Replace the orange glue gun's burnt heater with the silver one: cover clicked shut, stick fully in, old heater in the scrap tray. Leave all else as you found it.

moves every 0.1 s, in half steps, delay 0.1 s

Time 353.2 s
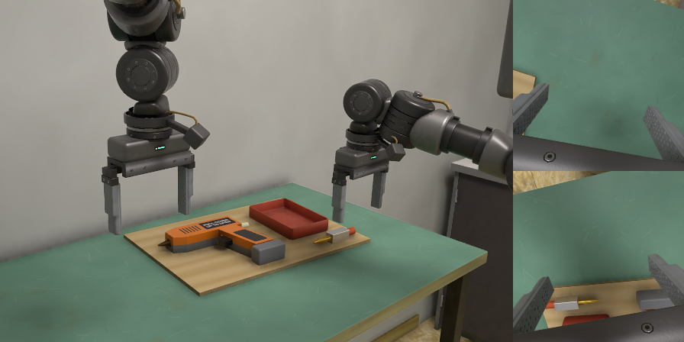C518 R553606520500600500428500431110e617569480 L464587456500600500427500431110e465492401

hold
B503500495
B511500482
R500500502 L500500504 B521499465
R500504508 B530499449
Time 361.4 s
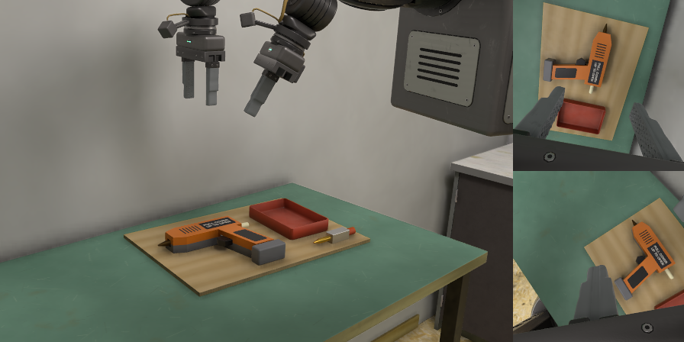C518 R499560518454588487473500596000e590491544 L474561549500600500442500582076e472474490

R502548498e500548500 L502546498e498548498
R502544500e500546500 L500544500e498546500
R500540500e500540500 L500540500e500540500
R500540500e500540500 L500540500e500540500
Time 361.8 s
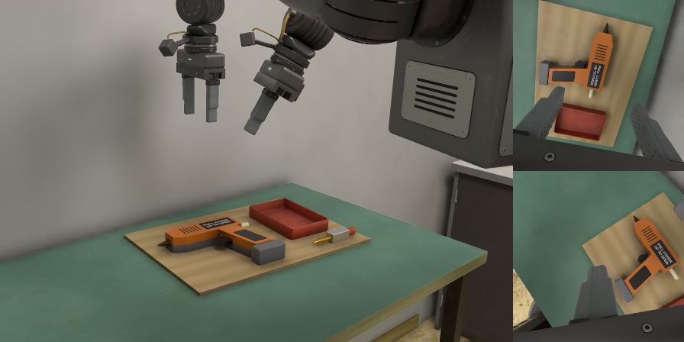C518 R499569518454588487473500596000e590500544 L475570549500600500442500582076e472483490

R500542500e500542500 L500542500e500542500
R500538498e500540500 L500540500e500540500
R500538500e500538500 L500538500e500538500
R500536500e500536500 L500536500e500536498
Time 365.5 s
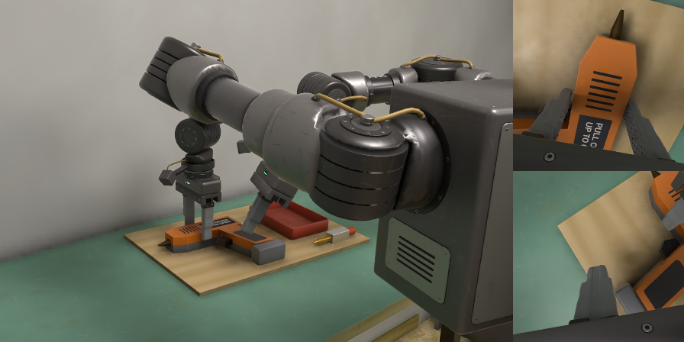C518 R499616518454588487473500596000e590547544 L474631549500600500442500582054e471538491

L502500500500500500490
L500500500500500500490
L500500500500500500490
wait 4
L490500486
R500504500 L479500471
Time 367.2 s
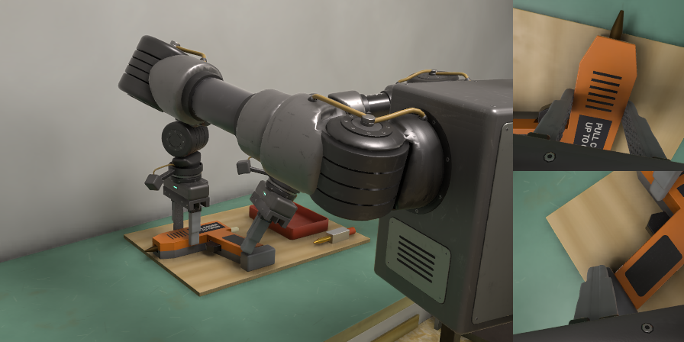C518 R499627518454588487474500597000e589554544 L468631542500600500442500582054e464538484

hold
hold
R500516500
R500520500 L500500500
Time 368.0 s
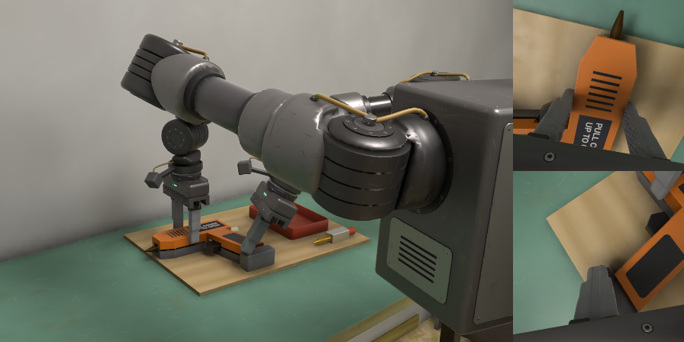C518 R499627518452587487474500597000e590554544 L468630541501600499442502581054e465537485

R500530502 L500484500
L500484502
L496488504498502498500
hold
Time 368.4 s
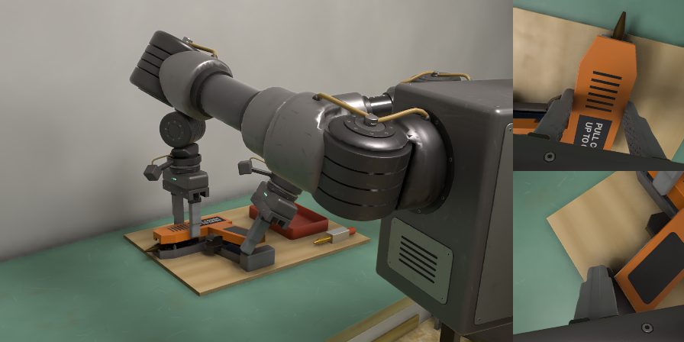C518 R499627518452587487474500597000e590555545 L469626541504600494442508581054e467536488

hold
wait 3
L496504504
L494506506
hold
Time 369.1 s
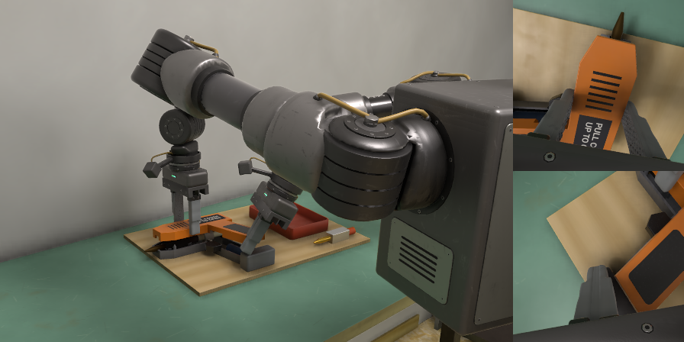C518 R499627518452587487474500597000e590555545 L469626541505600494442508581054e468536488

hold
L496504504
hold
hold
R500520502 L492498508504500502500
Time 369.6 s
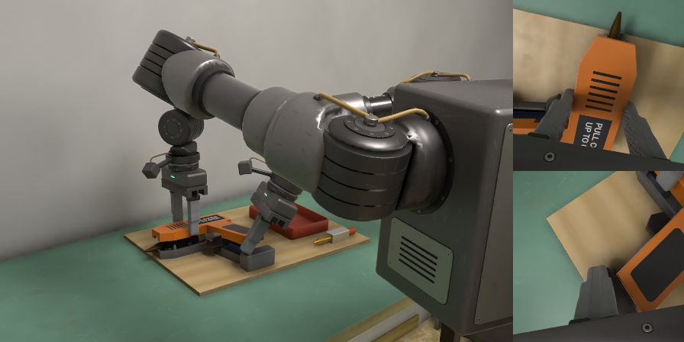C518 R499627518452587487474500597000e590555545 L468626542505600494442508581054e468536488

R500506502 L486488516510500506500
R508492504 L472482509512500506500
R518478507 L458484491510500504500e471482467
R538472513502498500500 L439490460506500502500e456482449
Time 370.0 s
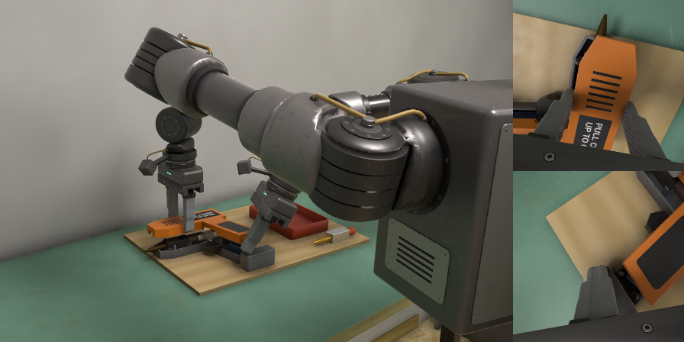C518 R500626519454588487474500597000e590554545 L464624543501600499442501582054e466535486

R561478522 L424496428502502502500
R555490540508492504500 L419500403500504500500
R526498559516486508520 L423502388500508500500
R485504582526476515500 L430500384500510500500
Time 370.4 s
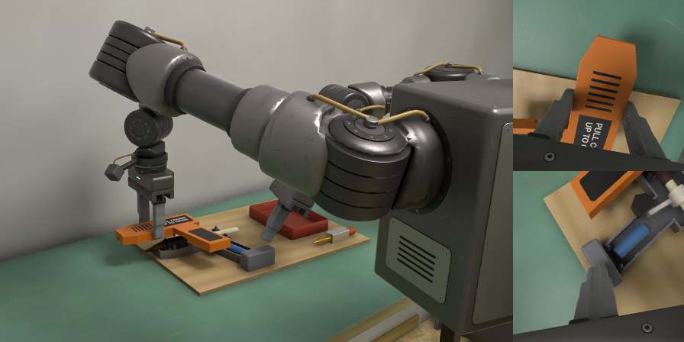C518 R509622524452587489471496596000e599551551 L450623529500600501444499583054e456532473

R455506603533470519500 L432500384500510500500e441508388
R441508612539468519500 L443512402500508500500
R439506612539468517500 L458532427498506500500
R449504590534474515500 L475552459498504500500
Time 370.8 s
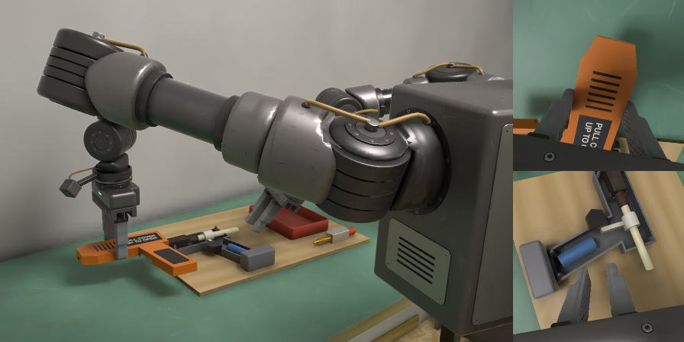C518 R501623544444583498455471584020e601551552 L438625508500600502449499586054e444533452

R466504563524482511500 L491568482e490546496
R481502533514490506500 L498562496e492548500
R492500514 L502542500
L500520500
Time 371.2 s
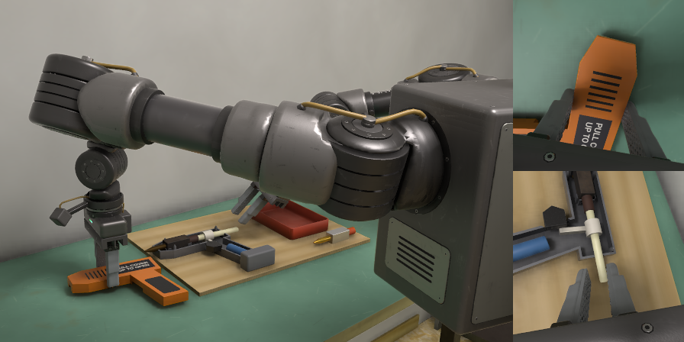C518 R495624556439579503448457574020e597551550 L436636504500600501450500587054e441540448

hold
hold
L500504500
hold
L500504500502500500514
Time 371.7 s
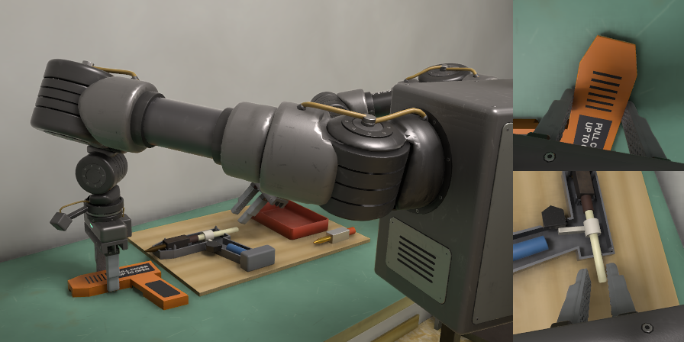C518 R495624555439579503448457573020e597552550 L436637504501600500450500587054e441542449

hold
hold
hold
L500496500
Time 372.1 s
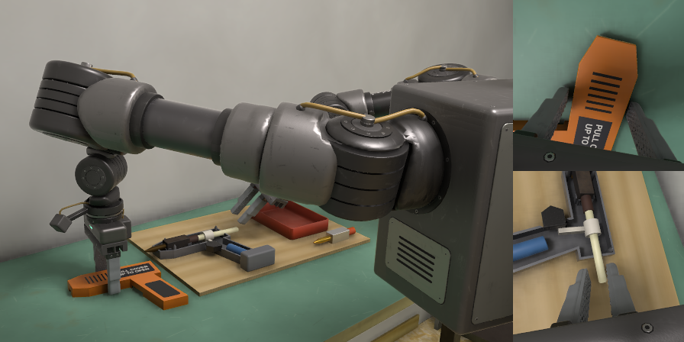C518 R495624555439579503448457574020e597552550 L436638504501600501450500587068e441543449

L500486500
R500500500 L502470502
L504450504
L510440510
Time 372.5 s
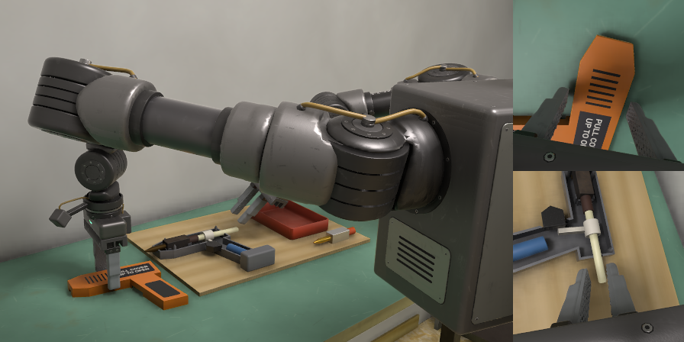C518 R495624555439579503448457574020e597552550 L436635504501600501450499587068e441541448

L523450529500498500500
L541472549498496500468
L558490572498494500500
L573500588498492500500
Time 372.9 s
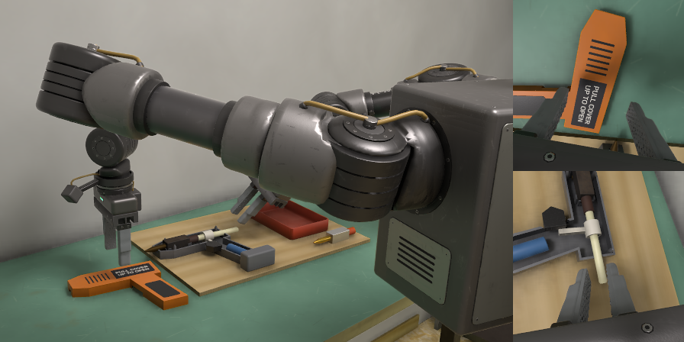C518 R495624555439579503448457573020e597552550 L443626513500600501448500586059e444537455

L579502594500492500500e549498596
L579500596500492502500
L573500588500494502500
L564502576500494500500
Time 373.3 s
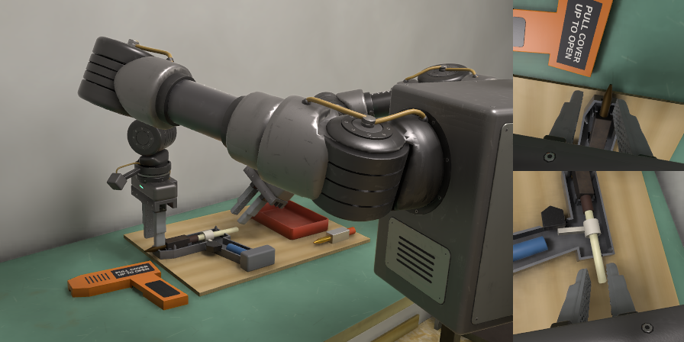C518 R495624555439579503448457574020e597552550 L456626530500600500444500583036e452537469

L544502555
L529502535
hold
L504498504
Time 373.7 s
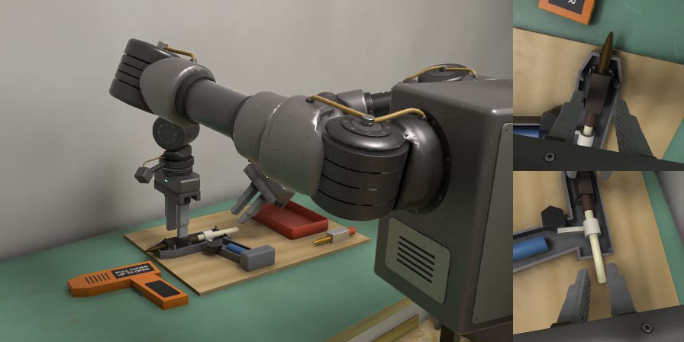C518 R495624555439579503448457574020e597552550 L464627540500600500442500582036e461538481

L500498500500498500500
hold
hold
hold
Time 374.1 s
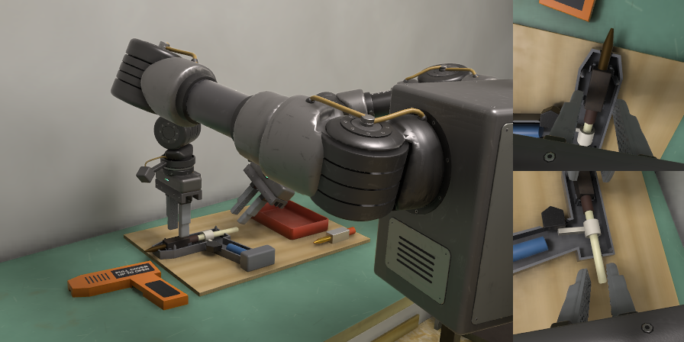C518 R495624555439579503448457574020e597552550 L465627540500600500442500581036e461538482

hold
hold
L502498496
L502496496
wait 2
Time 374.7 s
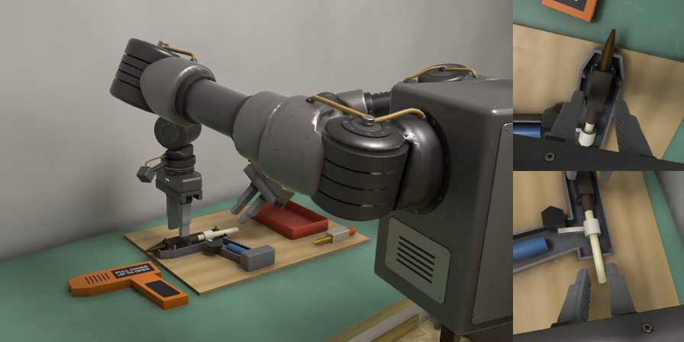C518 R495624555439579503448457574020e597552550 L465626539500600500442500581036e461538481

hold
R498508504 L502512498
R494518506502500500500 L502522498
R490532510 L502530498
R488538514 L500528500
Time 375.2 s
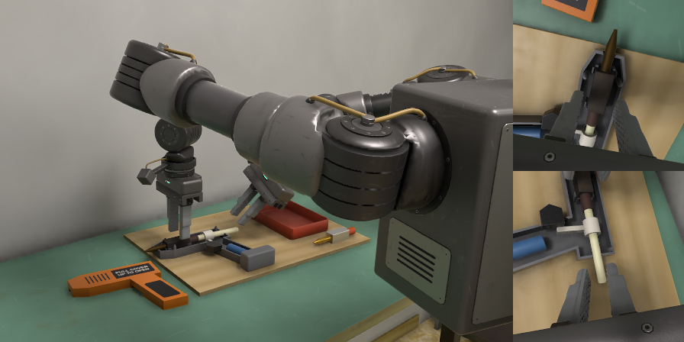C518 R494626556439579503448456573020e596553550 L465628539500600500442500581036e461539481

R490536514 L500518500
R494526510500500500480 L500506500500500500464
R498514506
R500506502 L502502500
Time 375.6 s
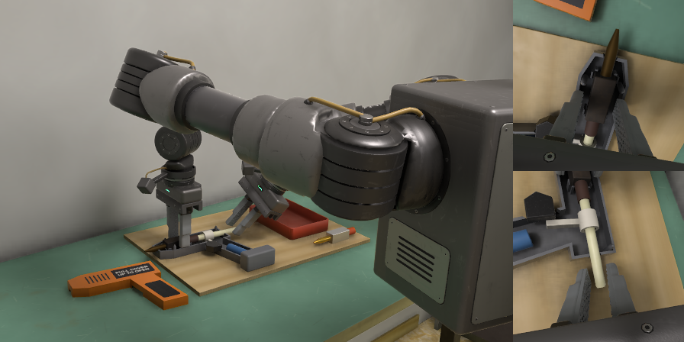C518 R492632558439579504448456573020e594558547 L465632539500600500442500581036e461541482

hold
hold
L500502500
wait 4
R506500504
R514500510
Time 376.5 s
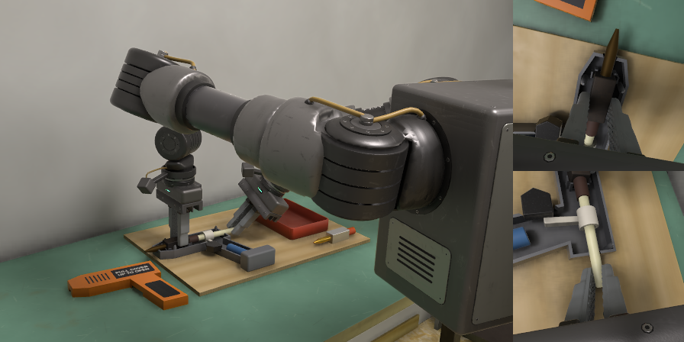C518 R492633559439579504448456573010e593558547 L465632539500600500442500581021e461542482

R522500515
R525500521
R529500523
R531502525
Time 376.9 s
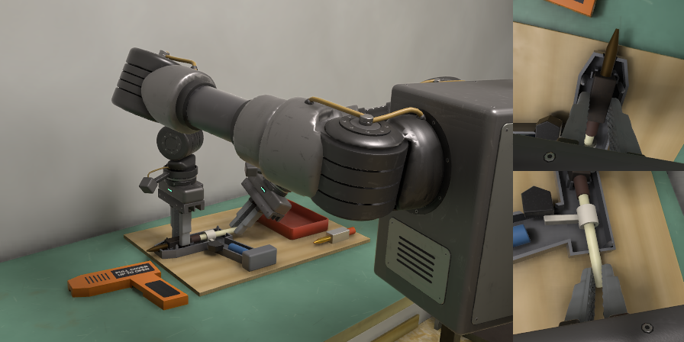C518 R494633560438579503448456573010e596558549 L466632540500600500442500582021e461541482

R529502525
R525502521
R518500515
hold
